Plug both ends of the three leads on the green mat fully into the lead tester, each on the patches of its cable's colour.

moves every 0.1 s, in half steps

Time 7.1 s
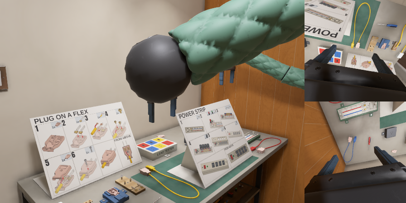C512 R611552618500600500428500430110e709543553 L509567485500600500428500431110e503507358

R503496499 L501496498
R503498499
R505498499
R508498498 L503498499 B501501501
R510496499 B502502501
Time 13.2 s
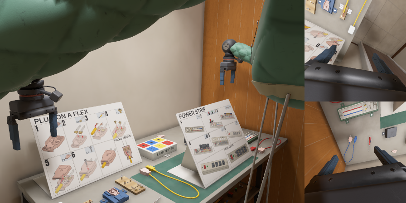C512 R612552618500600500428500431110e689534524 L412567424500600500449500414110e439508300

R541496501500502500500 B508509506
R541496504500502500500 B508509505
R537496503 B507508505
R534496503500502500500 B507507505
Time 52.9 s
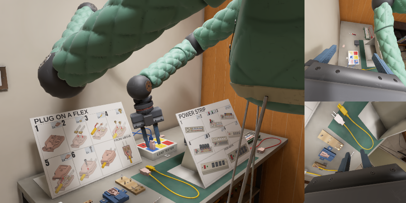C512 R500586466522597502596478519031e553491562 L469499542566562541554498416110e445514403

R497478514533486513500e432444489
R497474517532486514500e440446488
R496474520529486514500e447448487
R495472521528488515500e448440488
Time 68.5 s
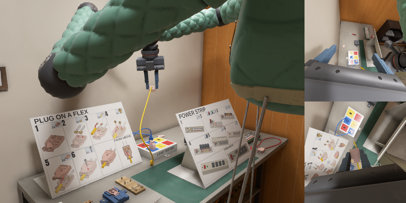C512 R499541510507598516600494492028e590456577 L469499542566562542554498416110e445515403

R528380518481548509500
R529386511485550511500
R528390504490552510500
R526400495493552507500e552470498
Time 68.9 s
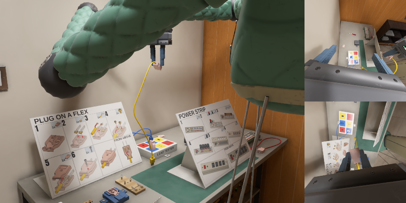C512 R505517513502600503591500458028e609450578 L469499542566562542554498416110e445515403

R526406490496554504500
R523410498497554503500
R524412511499556501500
R534412537499556501500
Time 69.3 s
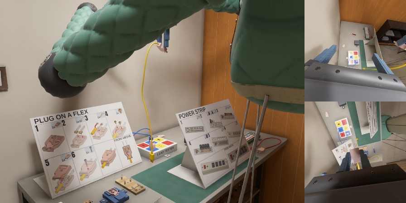C512 R510498514500600500567500426028e618444577 L469499542566562542554498416110e445514403

R550410560499556501500
R568408582497556503500
R577412592498556504500
R582416604500556506500
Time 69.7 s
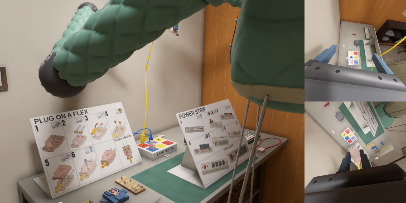C512 R525478533497600499527500404028e641444572 L469499542566562542554498416110e445514403

R585420609500554506500
R581432611500552506500
R578442611500552506500e584524464
R578452608501550507500e572526466
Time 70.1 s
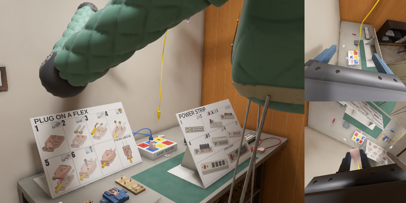C512 R542465557492600500489499401028e664448563 L469499542566562542555498416110e445514403

R575464602504548507500e562526464
R570480596504546507500e554522467
R563498589504546507500e548522469
R555514577505544506500e542520472
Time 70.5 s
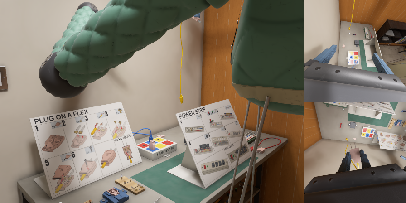C512 R555462575488599504460499408028e678454554 L469499542566562542554498416110e445515403

R547530568507540507500e534518474
R535544558507538507500
R529558549505536506500
R521564538507532505500
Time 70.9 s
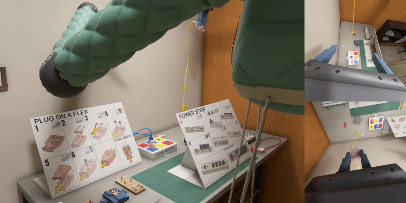C512 R564473590485598512434500425028e686458548 L469499542566562542554498416110e445515403

R514574527507528505500
R508582517505524506500e515504486
R504584510504522504500e507504493
R501586504503518503500e503500497
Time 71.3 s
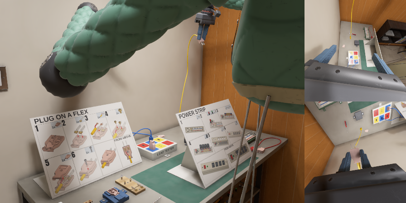C512 R565491594485597518422500438028e691459544 L469499542566562542554498416110e445514403

R499590499504514502500e500496500
R496584496504510502500e496494504
R495584491503506503500e494496505
R481584479498496507500e490498510
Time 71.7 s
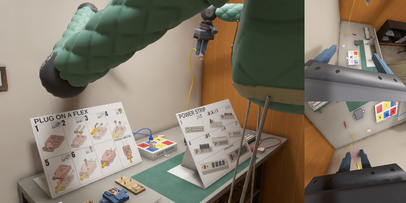C512 R564508594486597521418500443028e693459542 L469499542566562541554498416110e445515403

R463584463494486514500e487496512
R444586445492474524500e488502511
R432584432492464532500e488502511
R422580425490454539500e484504515
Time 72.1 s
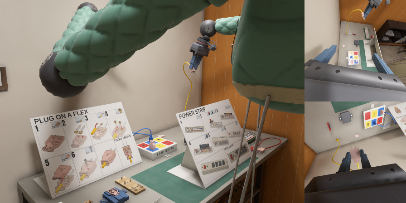C512 R551529582465593510433482428028e692459543 L469499542566562541554498416110e445514403

R421576423490450539500e472500526
R421574426493446542500e460502534
R424574426496442542500
R433564437499446537500
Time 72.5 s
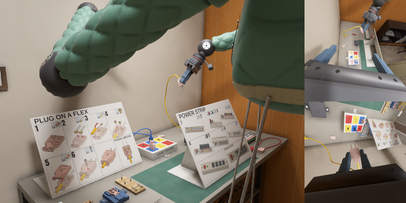C512 R535546568441579486473465410028e686460548 L469499542566562542554498416110e445514403

R441558443502450531500
R450552448505454528500
R456548456506456524500
R461546457506458521500
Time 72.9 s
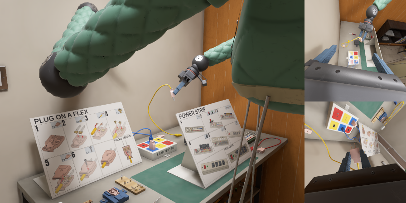C512 R525558558434568467511466407028e673459557 L469499542566562541554498416110e445514403

R463546460508460520500
R463550460509458519500
R465554462511456517500e373486555
R462568459513452520500e365502551
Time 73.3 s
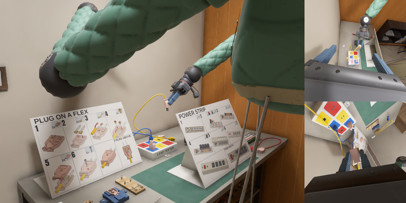C512 R517570551438562452543475413028e652455568 L469499542566562541554498416110e445515403

R462588456516450520500
R466598458518452519500
R474596466516462515500
R485586478514474512500
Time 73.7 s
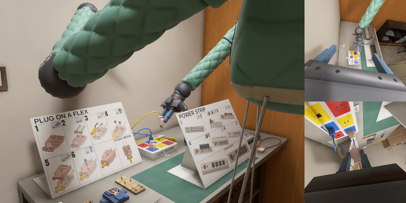C512 R510590544447561441569490429028e628462575 L469499542566562541554498416110e445515403

R492576486511482509500
R499572490508490506500
R500558494e475564493
R502542496e486560491
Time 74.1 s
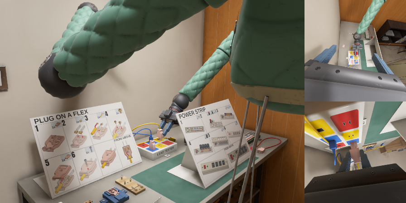C512 R509605542449561440574496433028e621474574 L469499542566562542554498416110e445515403

R501524499500500500500e490542493
R500514500e487530495
R500508497e489524497
R500504497e492522497
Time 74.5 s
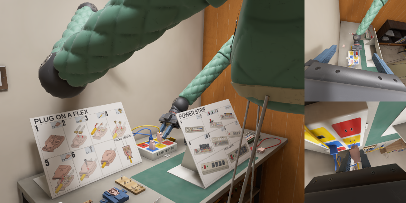C512 R509608542449561440574496433028e622479573 L469499542566562542554498416110e445515403

hold
hold
R501496499499500501500
R504498502491494505500e489530494
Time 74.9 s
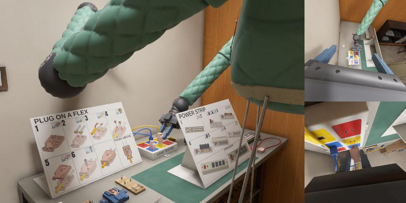C512 R509609542449560439575496434028e622480573 L469499542566562542554498416110e445515403

R507500502484490509500e490548490
R506502500487492507500
R501504499e490532493
R497504497e493528493
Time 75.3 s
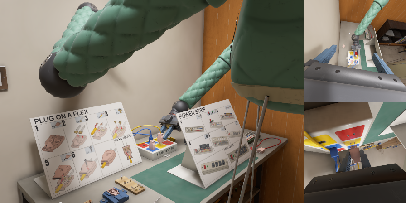C512 R510610543450554432578494438028e623486571 L469499542566562541554498416110e445514403

R500508494
R502512496
R501514499e488530492
R501510499
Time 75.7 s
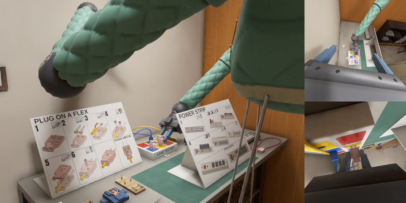C512 R510612543450553432578494438028e623489570 L469499542566562542554498416110e445514403

hold
hold
hold
R503510497
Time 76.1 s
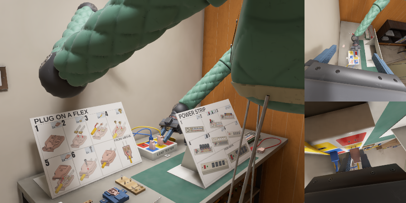C512 R510613543450553432578494438028e624490570 L469499542566562542554498416110e445514403

R503522497
R503526497e486536491
R503534497e485540490
R503530497
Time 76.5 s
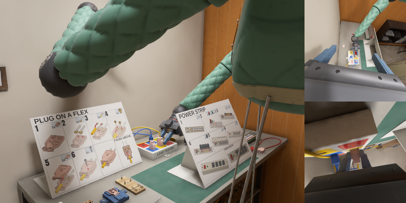C512 R510615543448551431578495437028e624494569 L469498542566562542554498416110e445514403

R503522497
R503514497
R503506497e497510497
R503500497
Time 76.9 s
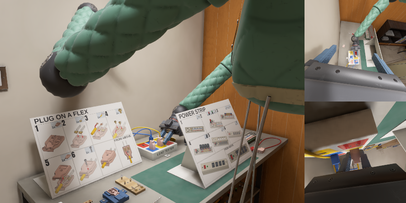C512 R510615543449552431578494438028e624495568 L469499542566562541554498416110e445514404

R503494497
hold
hold
R503494497501500499510
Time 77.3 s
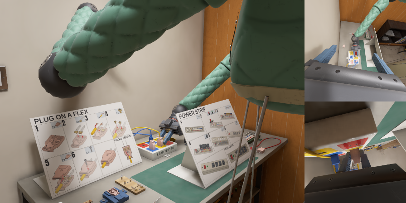C512 R509615543450553432578494437028e625494568 L469499542566562541554498416110e445514403

hold
R504494499500500500500
hold
hold
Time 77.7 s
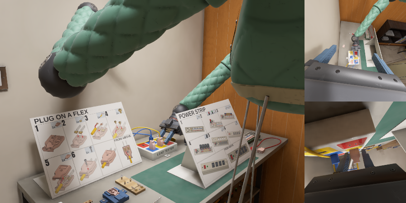C512 R510615543449554432578494437038e626494568 L469499542566562542554498416110e445514403

hold
R500494497
R505478506e504508496
R514458515e523500495
R526434528e540486496
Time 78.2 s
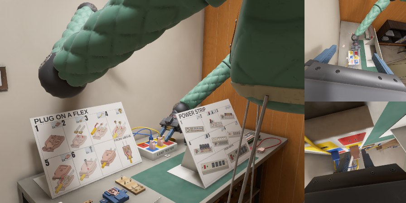C512 R511611545450554432578494437038e630492568 L469499542566562541554498416110e445514403

R531418537501500499500
R531426537506496492500
R523452528513494482500
R517480525525490466500
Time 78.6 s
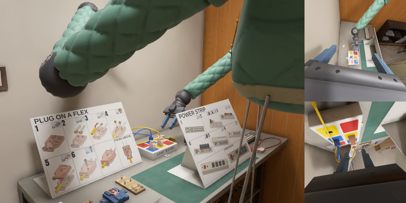C512 R517598552455560434579492439038e637482569 L469499542566562542555498416110e445514403

R515502525534488452500
R509512527540488446500
R505518528543492447500
R502520531549498447500
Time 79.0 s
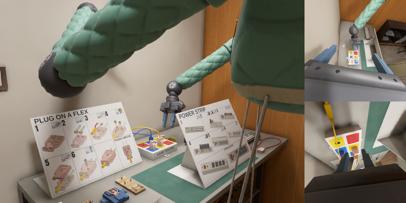C512 R519599557481583448579481441038e631478572 L469499542566562541554498416110e445514403

R500520535553502451500e419512512
R497518535557504456500e412516511
R496514534558506457500e406520508
R496512528560506458500
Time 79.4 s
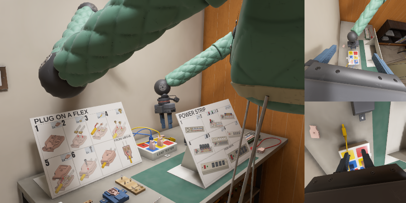C512 R519604566515598488569481430038e617480574 L469499542566562541554498416110e445515403

R498510524562504461500
R502510520558502465500
R505510517555500468500
R507510513541500476500
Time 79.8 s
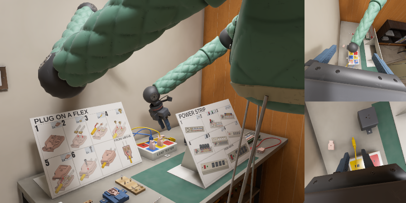C512 R519607572539588527564495423038e600485573 L469499542566562541554498416110e445514403

R510512507528500483500
R510512505515500489500
R508510503509500495500
R506506500
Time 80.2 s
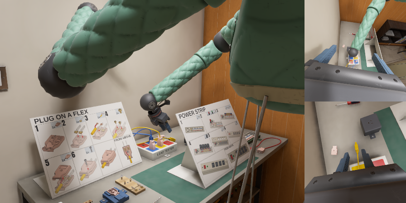C512 R520610574546580538563500423038e594489572 L469499542566562541554498416110e445514403

R504502499
hold
hold
hold
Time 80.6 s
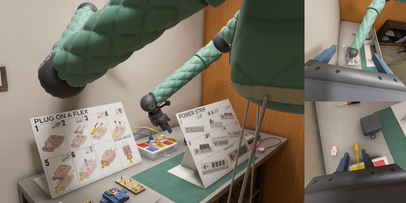C512 R520610574547580538564500423038e594489572 L469499542566562542554498416110e445514403

R508512500503500497485
R515528505503500494500e473520492
R522540509503500494500e469526490
R522544512504500496500
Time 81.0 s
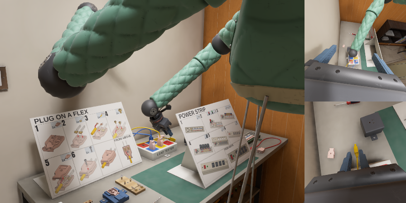C512 R524617576549577540564499423023e592491571 L469499542566562542554498416110e445514403

R522544512504500496500
R521536511
R517524509501500499500
R511514503
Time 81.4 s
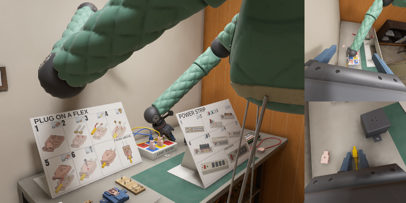C512 R527625578551576541563499423023e591495570 L469499542566562542554498416110e445514403

hold
R501498499
hold
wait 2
R500496497500500500477
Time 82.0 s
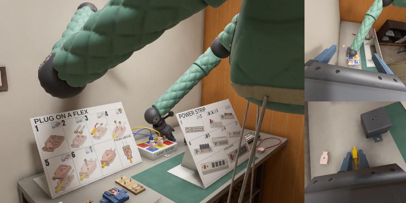C512 R528625579551576541563500423023e591496570 L469499542566562542554498416110e445515403

hold
hold
hold
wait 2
R501492499
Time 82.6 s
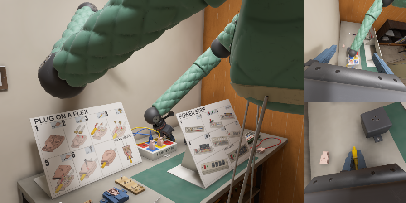C512 R527625579551576541563499423013e591496570 L469499542566562542554498416110e445514403

R501474499
R502454496499498501500
R500444494487490504500
R500444492473480506500
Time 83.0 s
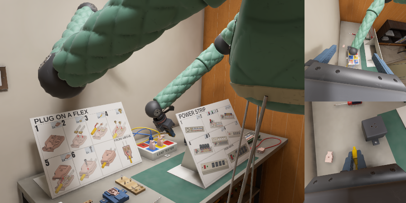C512 R527617578547579539567496426013e596491572 L469499542566562541554498416110e445515403

R498454489461468508500e539458513
R494462481453458508500
R494470476452452507500
R493472471453448505500
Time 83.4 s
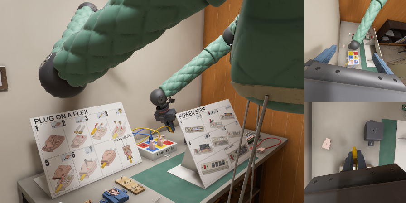C512 R526610574533591523587480455013e606482574 L469499542566562542554498416110e445514403

R493472469455442504500
R493470466457440501500
R490468466462440500500
R487464466463438499500
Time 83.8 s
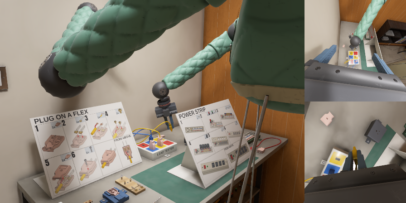C512 R524604568526596507596474502013e613477575 L469499542566562542554498416110e445514403

R484464465463438499500e484490504
R479462468462438500500e479492503
R467460476457440501500e470498503
R460460483455446501500e456502503
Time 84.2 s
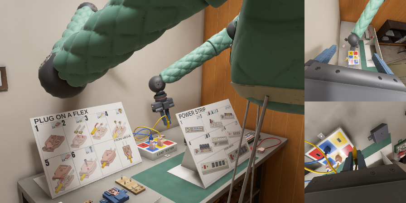C512 R518597563526596490585482550013e611475575 L469499542566562542554498416110e445514403

R449464492455456501500e441512501
R445474502456466500500
R455498504466478499500
R474524505480490499500
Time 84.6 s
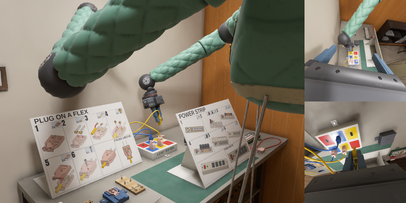C512 R508594563531590470572498570013e601477575 L469499542566562541554498416110e445514403

R490550501
R499564499
R504560496
R503540497e465528492
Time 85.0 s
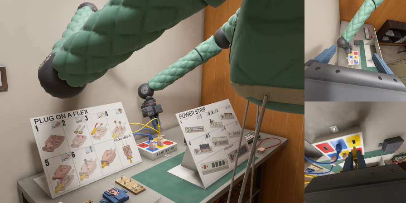C512 R507607563531590469571500570013e596484574 L469499542566562541554498416110e445514403

R500526497
R499514499
R500508497
R501504499
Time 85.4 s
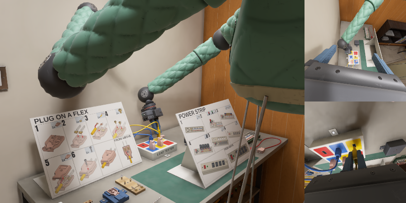C512 R507611564531590469571500570013e594486573 L469499542566562542554498416110e445515403

hold
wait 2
R502496496
hold
R503502494499498501500
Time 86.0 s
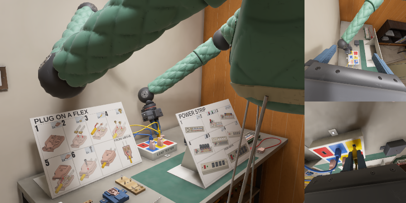C512 R508611564531590469571500570013e594486573 L469499542566562542554498416110e445515403

R505508493
R505510493
R503508497
R501512499
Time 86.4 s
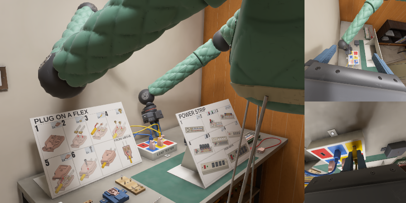C512 R508614563530590468571501571013e593487573 L469499542566562542554498416110e445515403

R501514499
R502510496
hold
hold
R503508497
